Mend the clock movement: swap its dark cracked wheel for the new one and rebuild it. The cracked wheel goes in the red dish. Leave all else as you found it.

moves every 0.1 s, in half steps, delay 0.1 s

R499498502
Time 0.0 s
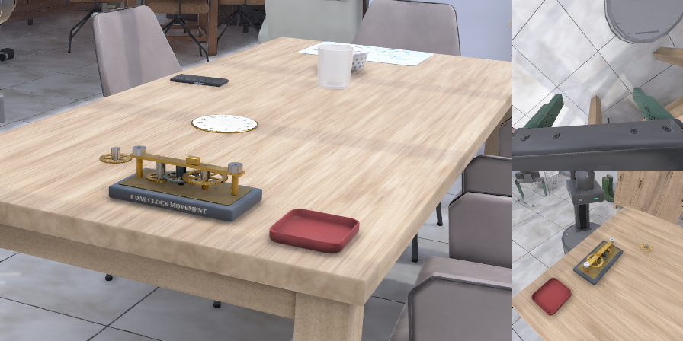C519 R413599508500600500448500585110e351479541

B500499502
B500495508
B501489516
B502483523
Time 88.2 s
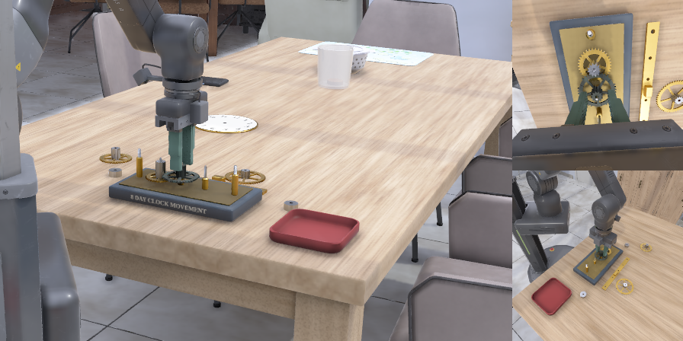C519 R471625619500600500540500592031e434491581

hold
hold
R502502501500500500480
hold
hold
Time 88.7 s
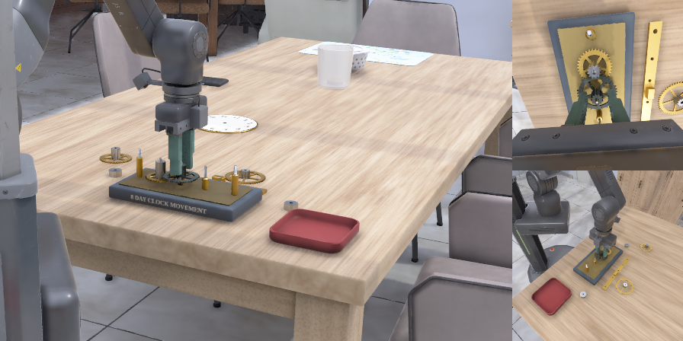C519 R471626619500600500540500592031e434491582

hold
hold
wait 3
R500468503
R507438498
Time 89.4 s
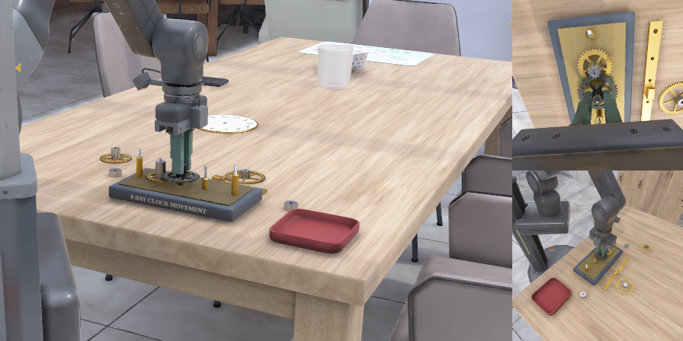C519 R471626619500600500540500592017e434491582

R536438481
R570458460
R587476449
R591490444
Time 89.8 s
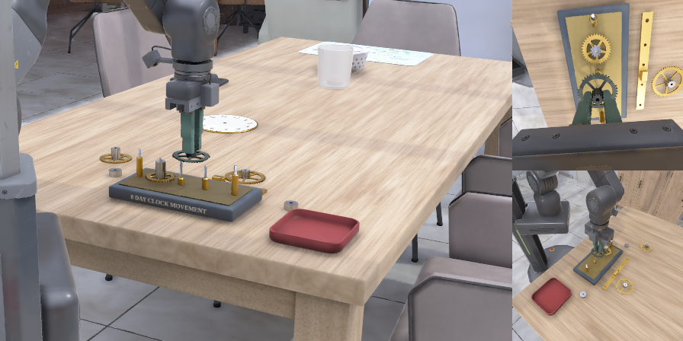C519 R478614614500600500540500592017e435486572

R591498444
R591502444
R593508443
R593514443
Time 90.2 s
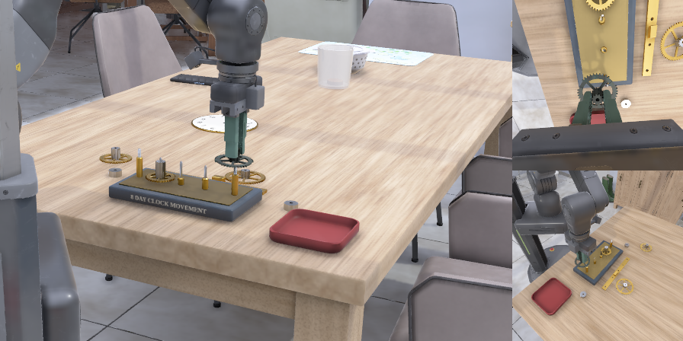C519 R497613602500600500540500592017e445487567

R591520444
R590526446
R586538448
R578548454
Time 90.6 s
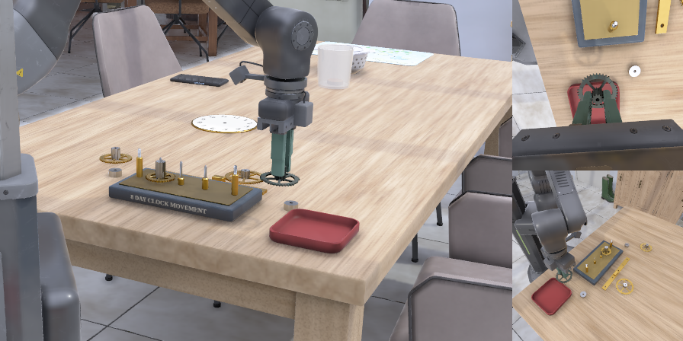C519 R517617589500600500540500592017e458492564

R556554467
R531552482
R512534495
hold
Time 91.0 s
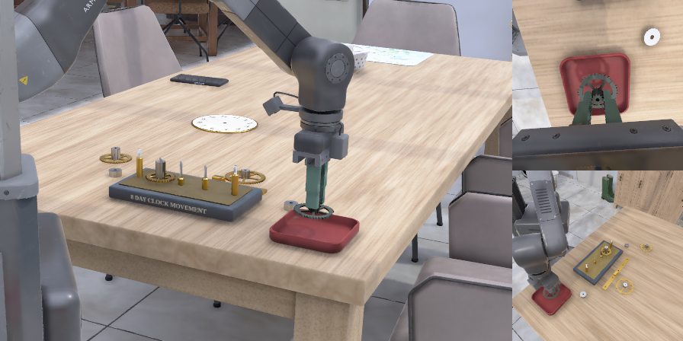C519 R529627581500600500540500592017e470500563

hold
hold
hold
hold
R502520501
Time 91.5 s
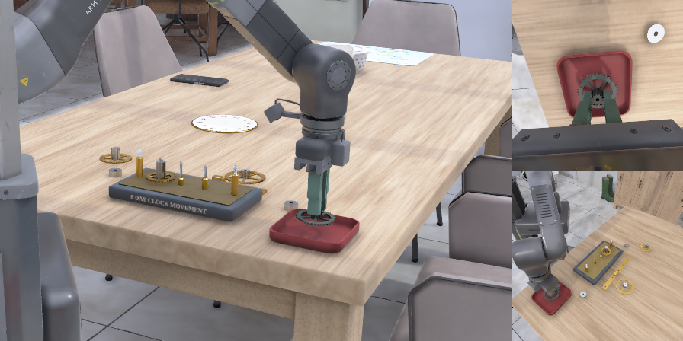C519 R530629581500600500540500592017e471501564

R502538501
R502536501
R502522501500500500515
R499512502
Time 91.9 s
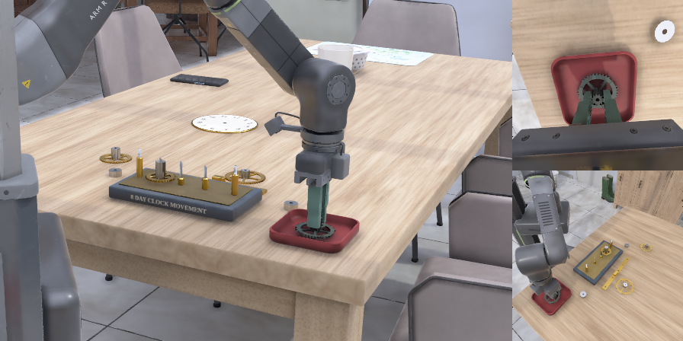C519 R530635580500600500540500592017e474504565

hold
hold
hold
hold
R502482501
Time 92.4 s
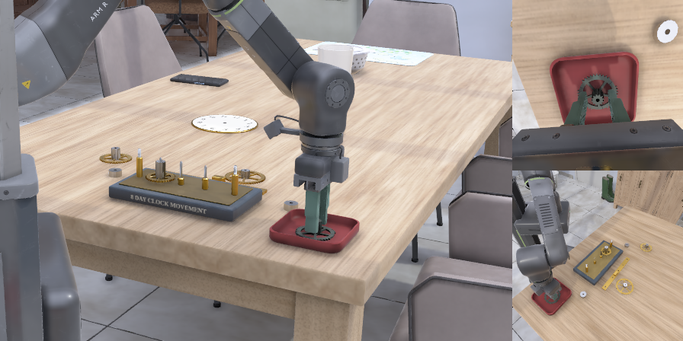C519 R530636580500600500540500592032e474505566

R499460504
R483438520
R463430536
R445442553
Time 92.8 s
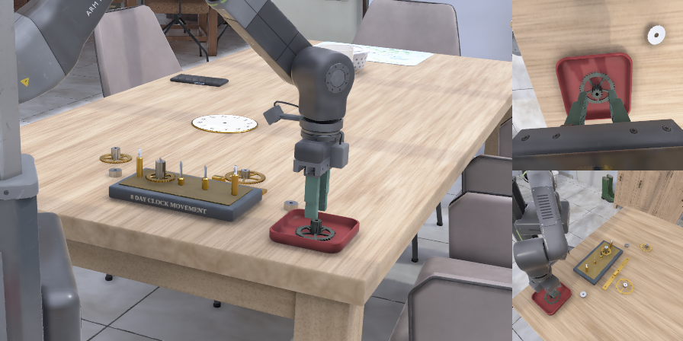C519 R529628582500600500540500592032e470500564

R433462564
R427476571
R424484574
R426490576
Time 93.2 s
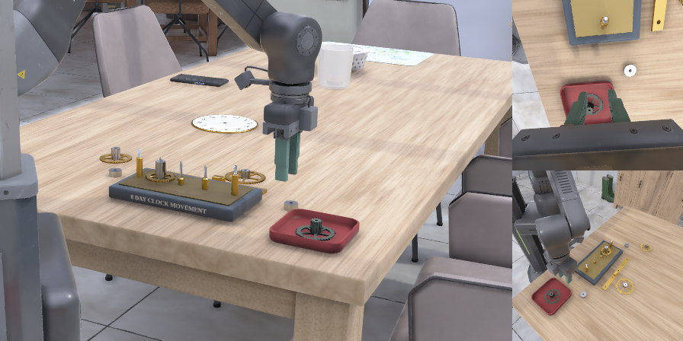C519 R515618595501600500540500592032e457493567

R424496574
R424500574
R426500576
R426502576
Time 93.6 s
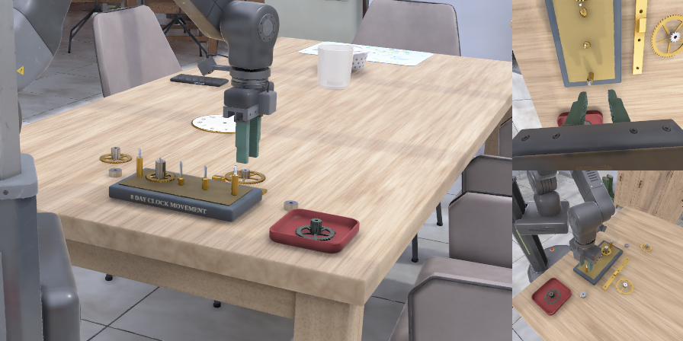C519 R498616611501600500540500592032e447491574

R424506574
R424510574
R426510576
R427512574
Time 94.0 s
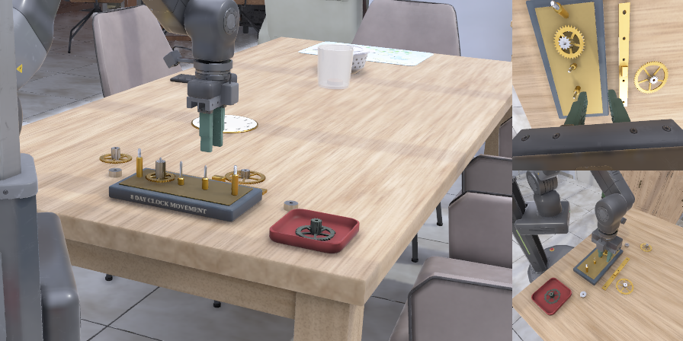C519 R482617627501600500540500591032e438492581

R427512574
R426514576
R424516574
R425516573
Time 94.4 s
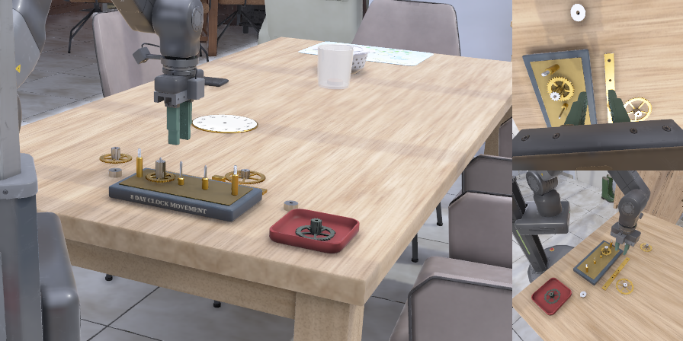C519 R465619643501600500540500592032e429495589

R427518574
R427520574
R425522573
R425526573
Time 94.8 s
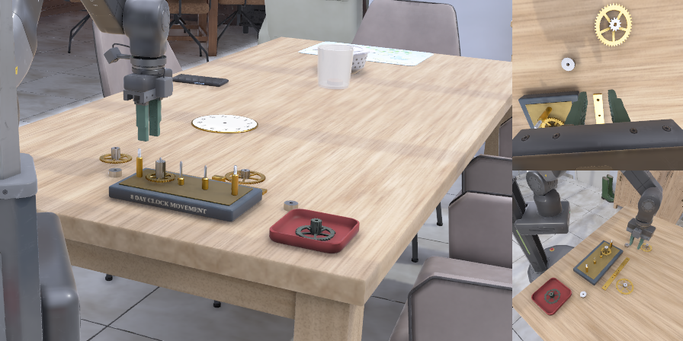C519 R449622659501600500540500591032e421501598

R430528571
R444530557
R460528542
R480520523
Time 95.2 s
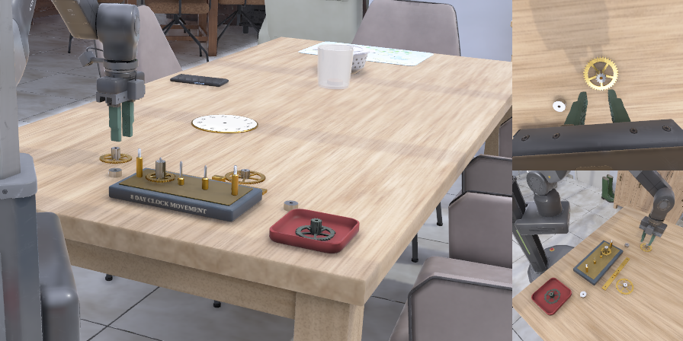C519 R434628673501600500540500592032e413509607

hold
R502502501
hold
R502504501
